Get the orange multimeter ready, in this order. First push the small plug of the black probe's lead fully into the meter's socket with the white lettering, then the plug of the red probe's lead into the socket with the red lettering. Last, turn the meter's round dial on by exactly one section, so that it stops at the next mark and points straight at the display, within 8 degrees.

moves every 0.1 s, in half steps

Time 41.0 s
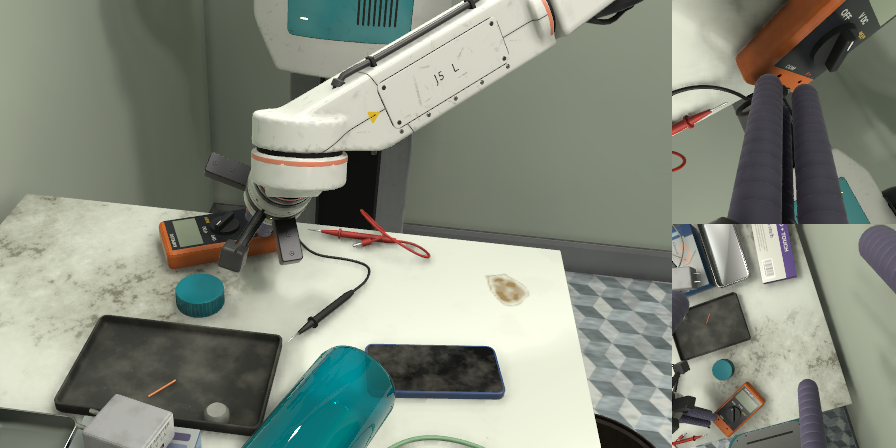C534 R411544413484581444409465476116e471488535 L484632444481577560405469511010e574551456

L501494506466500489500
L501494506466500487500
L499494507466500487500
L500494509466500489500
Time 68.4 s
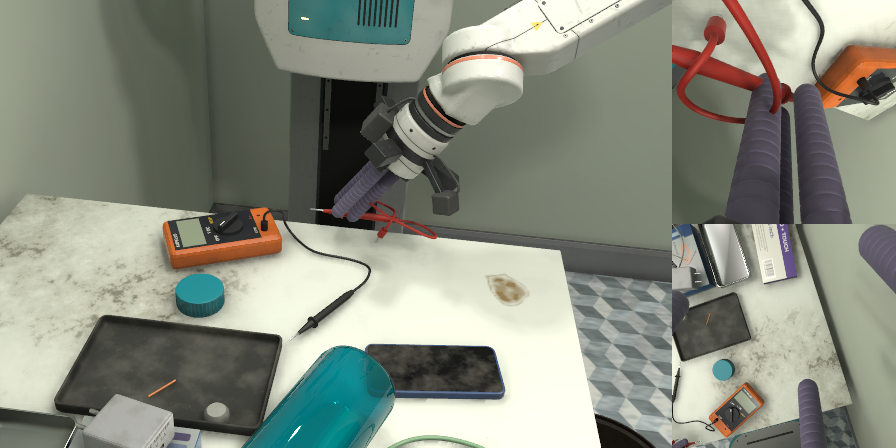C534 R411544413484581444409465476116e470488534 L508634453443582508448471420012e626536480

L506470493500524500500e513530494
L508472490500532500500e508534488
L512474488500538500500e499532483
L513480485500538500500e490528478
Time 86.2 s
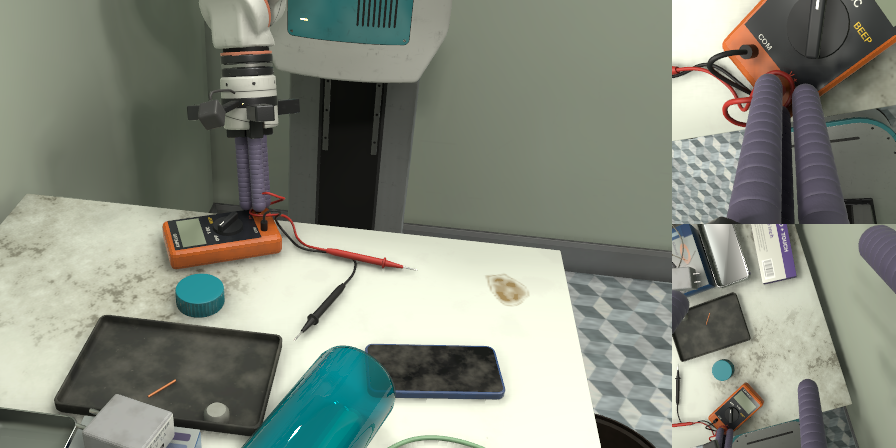C534 R410545413484581444409466476116e470488534 L482636455509592462403516516010e548510484

hold
hold
L501500502503500501500
L500498504516500501500
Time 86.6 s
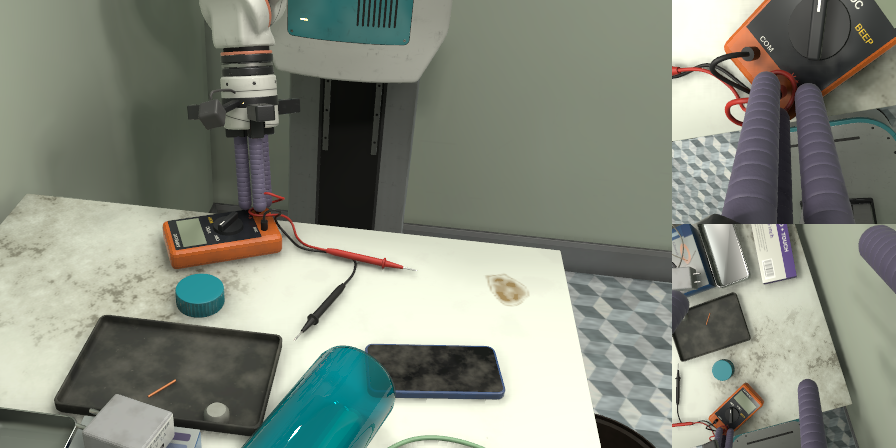C534 R410545413484581444409466476116e470488534 L482636455509592462403516516014e549510483

L501498506529500502500
L502496504536502507500e565548439
L502496504538502511500
L503496503536500512500
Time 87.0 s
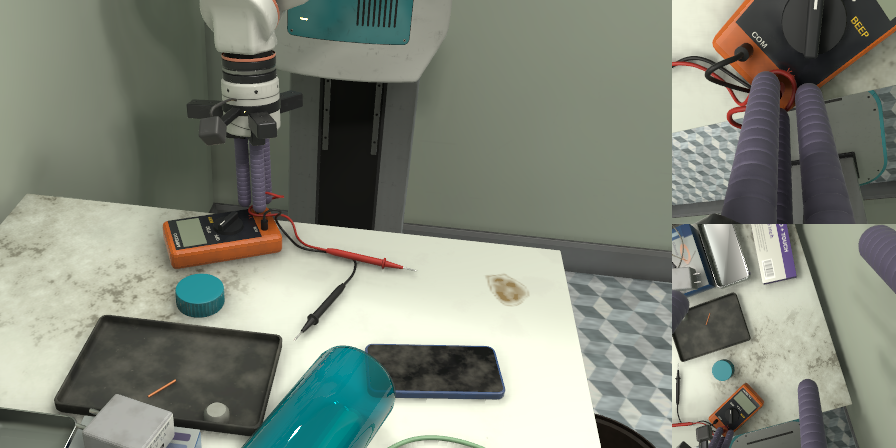C534 R410545413484581444409466476116e470488534 L482635456504599487402507520014e561519473

L502496504534500511500
L502496504521500508500e535540471
hold
hold
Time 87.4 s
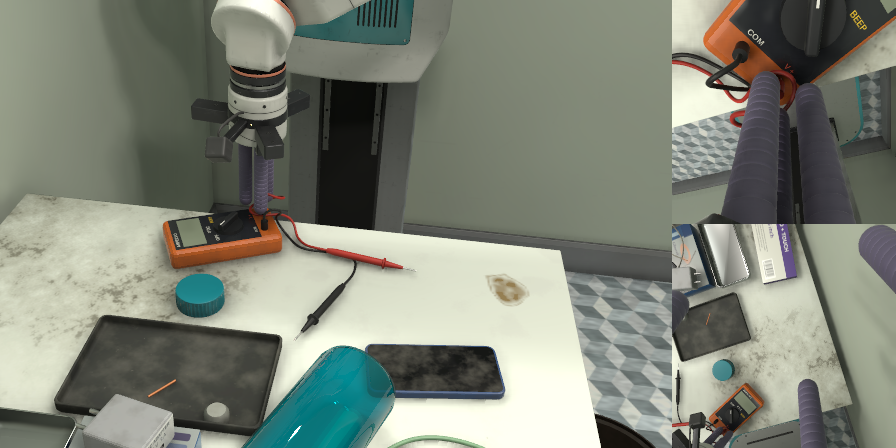C534 R411545413484581444409465476116e470488534 L482635456499600503402498520014e569526467

L501498502500500500493
L501498502500500500493
L503500501500498500493
L503500501500498500494
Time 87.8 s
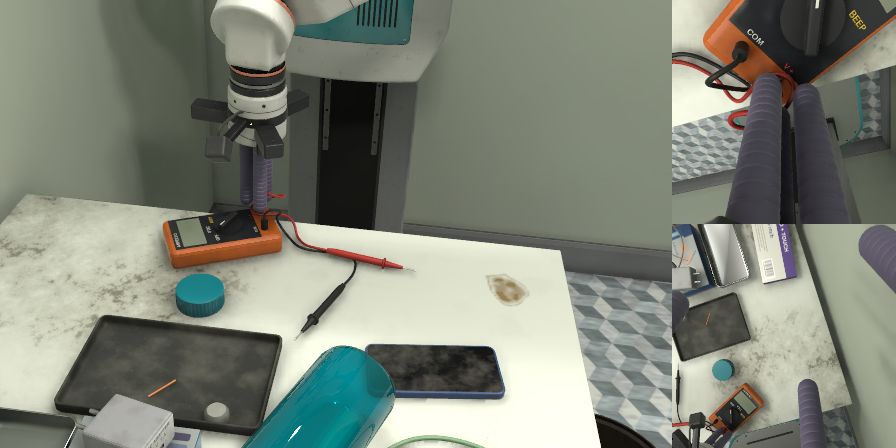C534 R411545413484581444409465476116e470488534 L482635456499600503402498520011e569526467

L501500502499500498494
L501500502495500498494
L501502502490500498500
L501506502492500497500
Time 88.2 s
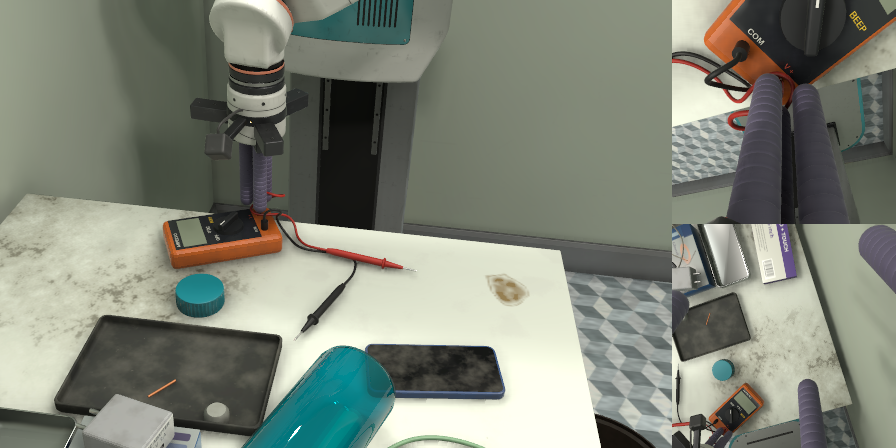C534 R411545413484581444409465476116e470488534 L482635456500600500402500520010e568524468

L501510502
L503512501
L503514501
L503516501
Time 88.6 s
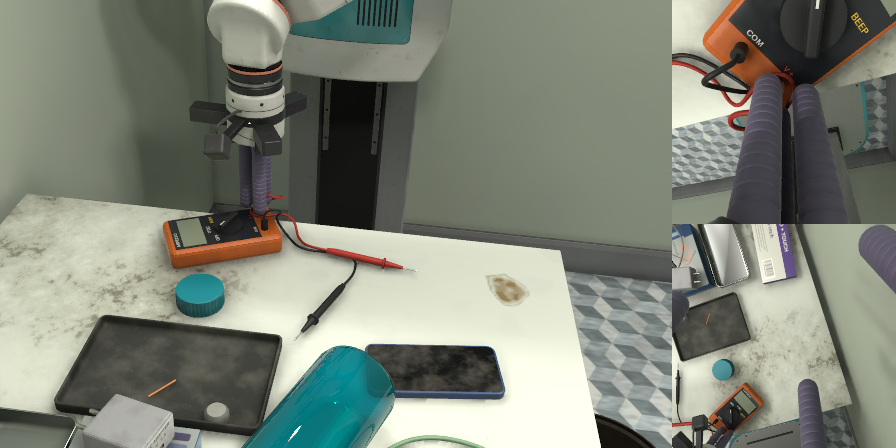C534 R411545413484581444409465476116e470488534 L482636456501600498402501519010e566524468

L503514501
L503512501
hold
hold
L503506501
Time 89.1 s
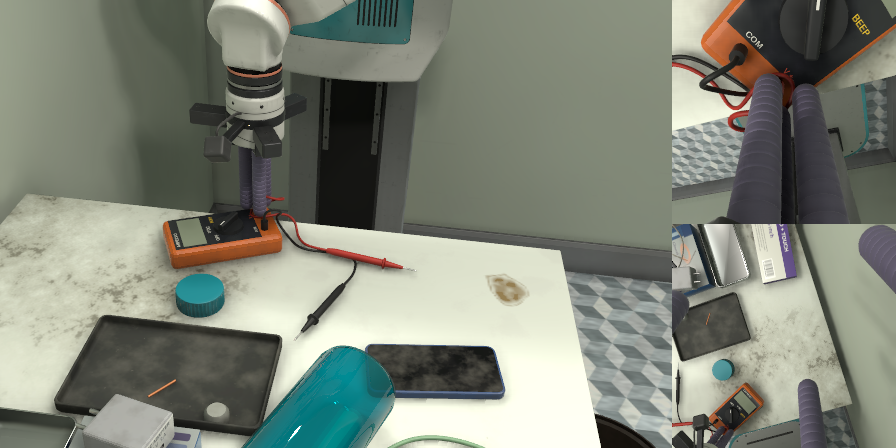C534 R411545413484581444409465476116e470488534 L482636456501600498402501519010e566524468

L503500501
L503496501
Le505506496
hold
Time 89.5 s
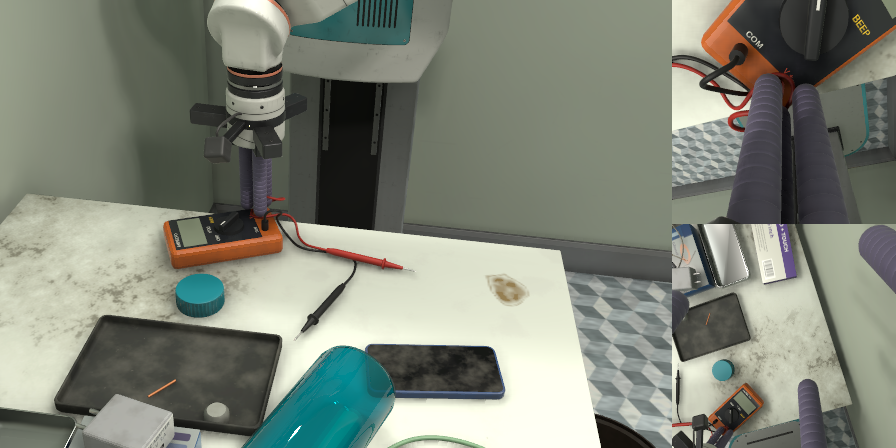C534 R410545413484581444409466476116e470488534 L482636456501600498402501519010e566524468

L501498502
hold
hold
L501498502500500500510
L501498502500502500504
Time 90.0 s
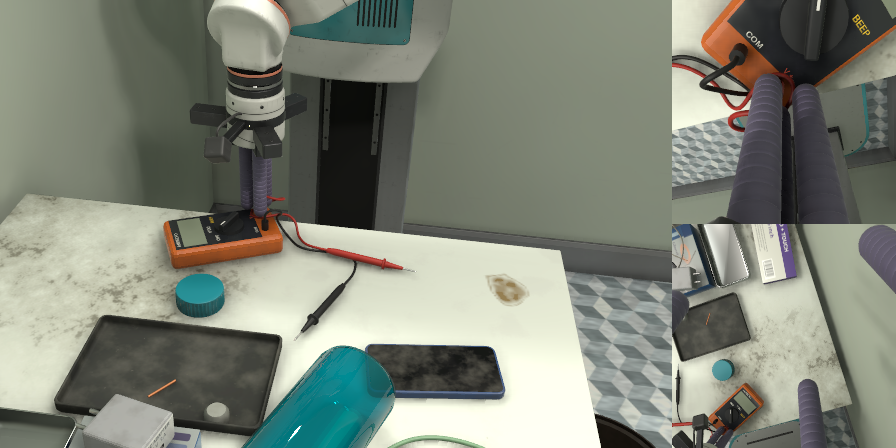C534 R411545413484581444409465476116e470488534 L482636456501600498402501519012e566524468

hold
L501498502498500501500
hold
hold
